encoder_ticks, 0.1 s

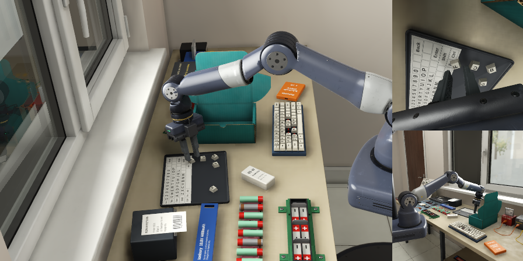R joints -13 73 35 8 82 37, 651 164 34, -19 9 -98, -44 -90 0, 23. Torso joints 452. Base. Camera -133 1373 1057, 45 -71 -54, -87 -48 -9
1903,2875,2448,2135,2982,2471,23,452,0,0,2048

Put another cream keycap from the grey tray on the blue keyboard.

1905,2884,2447,2139,2974,2467,23,452,0,0,2048
